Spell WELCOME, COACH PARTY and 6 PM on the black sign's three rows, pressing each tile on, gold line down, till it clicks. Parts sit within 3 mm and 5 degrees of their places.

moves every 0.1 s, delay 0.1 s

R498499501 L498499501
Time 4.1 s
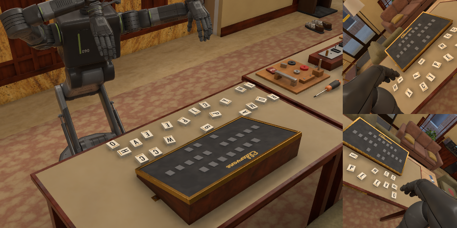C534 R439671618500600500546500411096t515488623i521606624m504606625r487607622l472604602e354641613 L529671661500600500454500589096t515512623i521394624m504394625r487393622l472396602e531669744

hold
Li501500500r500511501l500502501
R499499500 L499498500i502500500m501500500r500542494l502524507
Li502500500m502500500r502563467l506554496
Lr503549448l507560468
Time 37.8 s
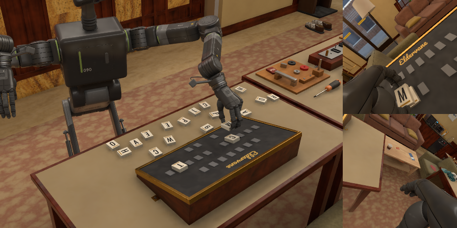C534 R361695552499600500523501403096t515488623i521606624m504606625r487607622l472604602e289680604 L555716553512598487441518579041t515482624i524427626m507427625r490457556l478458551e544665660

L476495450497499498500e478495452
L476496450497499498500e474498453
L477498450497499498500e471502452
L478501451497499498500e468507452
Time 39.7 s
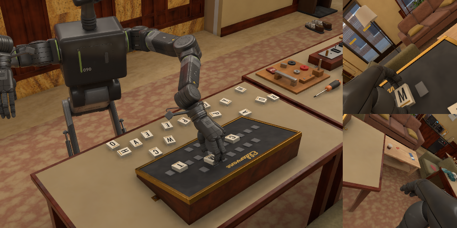C534 R360695552500600501523501403096t515488623i521606624m504606625r487607622l472604602e289680604 L538720511517597480440526575041t515482624i524427626m507427625r490457556l478458551e519670619

hold
hold
L501502500
L502506500499500500500
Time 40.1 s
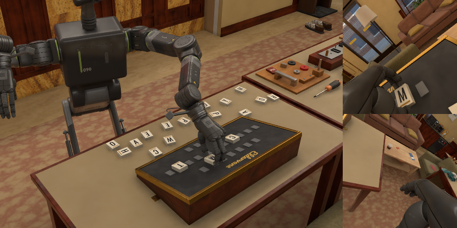C534 R360695552500600501523501403096t515488623i521606624m504606625r487607622l472604602e289680604 L538720511517597480440526575041t515482624i524427626m507427625r490457556l478458551e519670619

L502508499
L502507500
L501506500
L501504500
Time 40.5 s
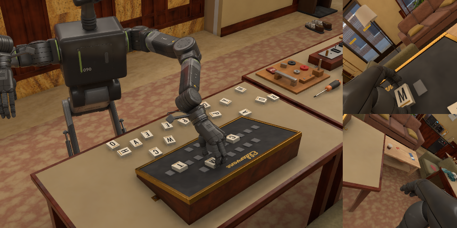C534 R360695552500600501523501403096t515488623i521606624m504606625r487607622l472604602e289680604 L539723511517596480440526575041t515482624i524427626m507427625r490457556l478458551e519672618

L501503500
hold
hold
L501501501t501488498i499506499m499506498
L500498502t501500500i500500501m500500501
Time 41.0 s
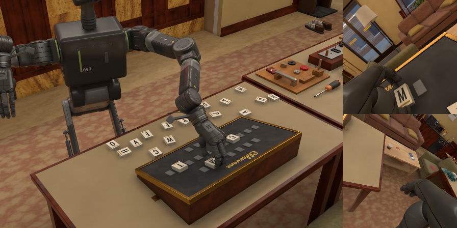C534 R360695552500600501523501403096t515488623i521606624m504606625r487607622l472604602e289680604 L539724510517596479440527575040t515482624i524427626m507427625r490457556l478458551e518673618

Lt500501500i500499500m500499500
L500498502t500501500i500499500m500499500
Lt500501500i500498499m500498499
L500496502t500502500i500497500m500497500
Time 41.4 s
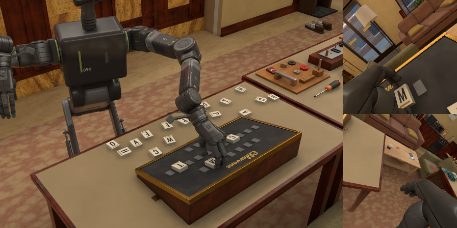C534 R360695552500600501523501403096t515488623i521606624m504606625r487607622l472604602e289680604 L539723510517596480440526575045t515485624i524425626m506425626r490457556l478458551e519672618

L499490503t500507500i500491500m500491500r500500503l500501503
L498485505t500510500i500489500m500489500r500501504
L493488511503500502500t500507500r500503504l501502506
L488496517506500505500r500501505l500501504e504489505
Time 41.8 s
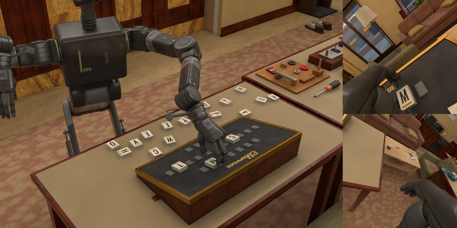C534 R360695552500600501523501403096t515488623i521606624m504606625r487607622l472604602e289680604 L538720511517596479440527575060t515491625i524416626m506417625r490458559l478459553e519671619

L486502519508500507500r500501505l500500503
L488507518507500507500r500500504l500500502
L493511511505500505500
L499514503l501500501
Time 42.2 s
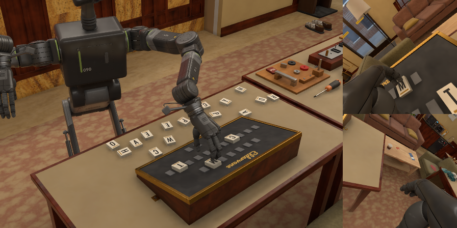C534 R360695552500600501523501403096t515488623i521606624m504606625r487607622l472604602e289680604 L532721518509599489438515577067t515494624i524413626m506413625r490460565l478460558e521667621

L503517498r500500501l501500501
L504525497i500499500
L504526498m500498501
Li500497500m501497501
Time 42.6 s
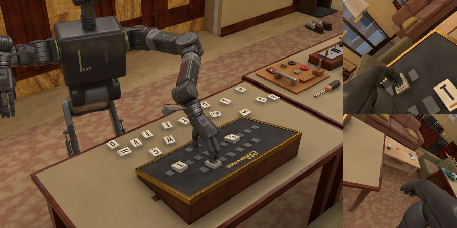C534 R360695553500600500523500403096t515488623i521606624m504606625r487607622l472604602e289680604 L532723518509599487438515577065t515494624i523415625m506415624r490460566l479461559e521669621

Li501496501m501496502
Lm501495502
Li501494501m501494502
L502516501i501493501m501493502
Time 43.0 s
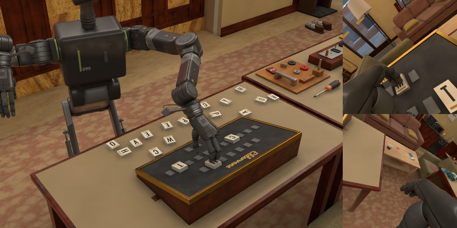C534 R360695553500600500523500403096t515488623i521606624m504606625r487607622l472604602e289680603 L532723518510598485438517576063t515494624i523416625m506416624r490460566l479461559e521670621

L500503504i501492501m501492502
L494492508505495503500m501492502
L487485513503487504500i501494500e495482499
L475484520502477505500i500500499e489480496
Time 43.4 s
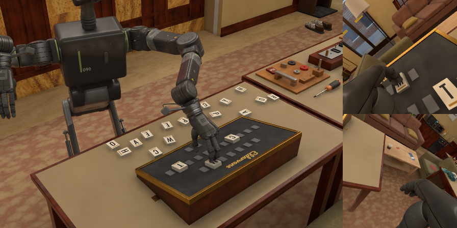C534 R361695552499600501523501403096t515488623i521606624m504606625r487607622l472604602e289680603 L531722519508599489436514576069t515494624i524410626m507410626r490460566l479461559e522668622

L465491527501469505500i500503500m500503499e483482491
L460501530501464505500i500504500m500505499e478489485
L460507529501462504500e475497481
L460512528501461504500e473502480
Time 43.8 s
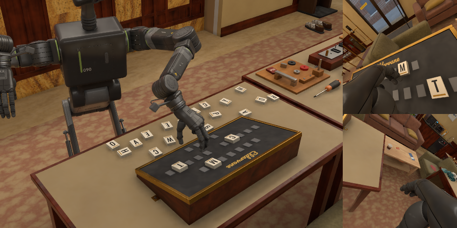C534 R360695552500600500523501403096t515488623i521606624m504606625r487607622l472604602e289680604 L519719529505600493411508545069t515494624i524411626m507411626r490460566l479461559e517661619

L460516528502461504500e471507478
L461515528502461504500e472508481
L461519528502461504500
L464521526502462503500
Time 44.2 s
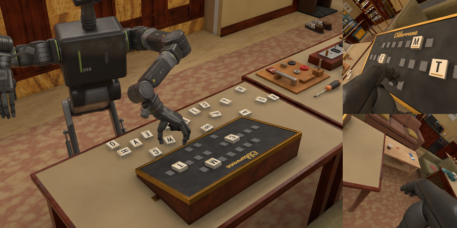C534 R360695552500600501523501403096t515488623i521606624m504606625r487607622l472604602e289680604 L502724540503600496400503492067t515494624i524412626m507412626r490460566l479461559e506663612

L469524523503465503500
L477523518502474502500
L486520511501486501500
L494513506500494501500
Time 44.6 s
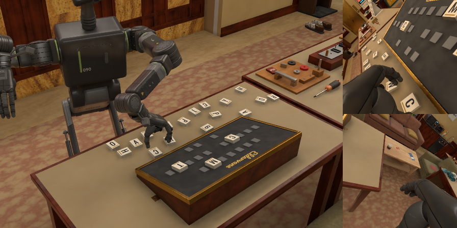C534 R360695552500600501523501403096t515488623i521606624m504606625r487607622l472604602e289680604 L489733549500600499415500448067t515494624i524412626m507412626r490460566l479461559e499671606

L498506503
hold
hold
hold
L501508501501501500500t500495500i500504500m500505500
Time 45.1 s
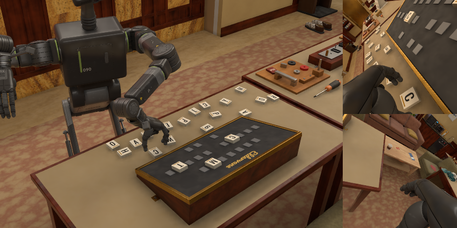C534 R360695552500600501523501403096t515488623i521606624m504606625r487607622l472604602e289680604 L487737550500600499418499443067t515494624i524412626m507412626r490460566l479461559e498674605

L502516501
L502518501i500504500m500505500
L501513501t500496500i500505500m500505500e497505498
L500508501t500496500i500505500m500505500
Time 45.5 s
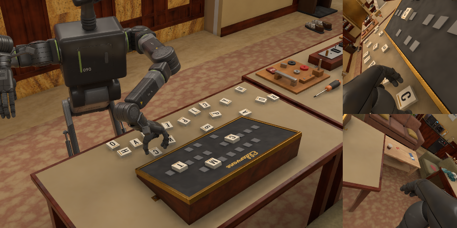C534 R360695552500600501523501403096t515488623i521606624m504606625r487607622l472604602e289680604 L488742550500600501417500444058t515490624i524416626m507417626r490460566l479461559e498677605

L500504501t500496500i500505500m500505500
Lt500496500i500505500m500506500
Lt500496500i500505500m500506500
Lt500496500i500506500m500506500
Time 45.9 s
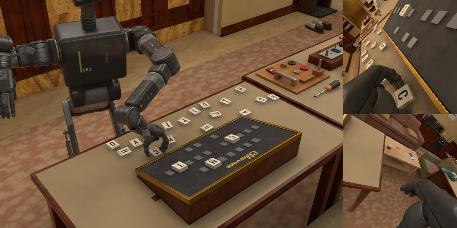C534 R360695552500600501523501403096t515488623i521606624m504606625r487607622l472604602e289680604 L488745550500600501417500444047t515485624i524423626m507424626r490460566l479461559e497677604

Lt500496500i500506500m500506500
Lt500496500i500506500m500506500
Lt500495500i500506500m500506500
Lt499500500i500506500m500501500
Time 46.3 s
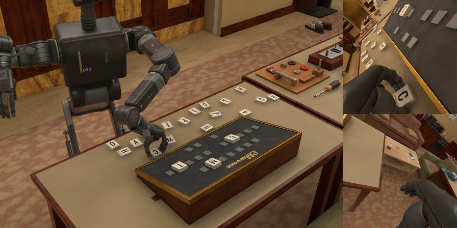C534 R360695552500600501523501403096t515488623i521606624m504606625r487607622l472604602e289680604 L488745550500600500417500444035t515481625i524430626m507431626r490460566l479461559e497677604

Lt500498499i499502499m500502499
Lt501489498i499504499m499506498r500500499l500500499
L500494502t502479496i499507498m499509497r500500497l500500497
L501485502t502475494i499511497m499511496
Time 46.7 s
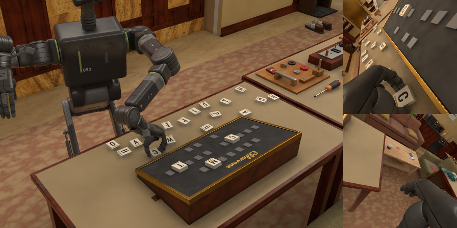C534 R360695552500600501523501403096t515488623i521606624m504606625r487607622l472604602e289680604 L488745550500600500417500444033t515481624i524433625m506433626r490460566l479461559e497677604

L510475504499500499500r500500497l501500498
L525469508498500498500t502476493i498513496m500513495r500500497l501499498
L540469513497499498500t502476494l501499498
L548472515497499498500r500500497l500500498e531475522
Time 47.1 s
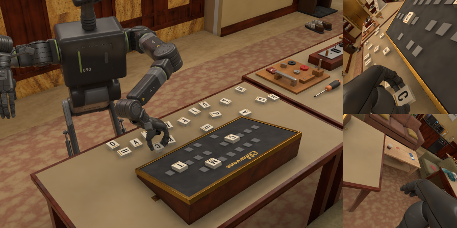C534 R360695552500600501523501403096t515488623i521606624m504606625r487607622l472604602e289680604 L492737551501600499417501444030t515479624i524433625m506434626r490460562l479460556e501672607

L551478516497499497500l500500498e527473523
L553481516497499497500r500499497l500500498e526477524
L553484516497499498500e528487525
L554485516497499498500i499512497r500499498l500499498e528489528
